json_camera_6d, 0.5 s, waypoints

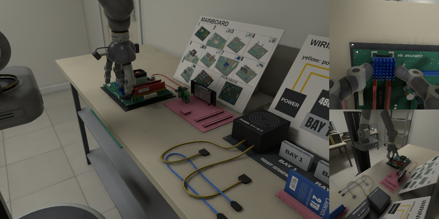R -149 -86 942, -1 85 52, -53 -44 72, 33, tips 0 -30 176, 30 95 176, 0 27 178, -30 102 174. Camera 434, -2 -88 -47
{"arm": {"position": [-0.149, -0.086, 0.942], "rotation": [-0.848, 0.268, -0.458, -0.530, -0.444, 0.722], "gripper": 0.033, "thumb": [0.000, -0.030, 0.176], "index": [0.030, 0.095, 0.176], "middle": [0.000, 0.027, 0.178], "ring": [-0.030, 0.102, 0.174]}}

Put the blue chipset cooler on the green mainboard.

{"arm": {"position": [-0.148, -0.071, 0.950], "rotation": [-0.852, 0.260, -0.454, -0.523, -0.452, 0.723], "gripper": 0.016, "thumb": [0.000, -0.008, 0.168], "index": [0.030, 0.096, 0.175], "middle": [0.000, -0.005, 0.165], "ring": [-0.030, 0.108, 0.170]}}
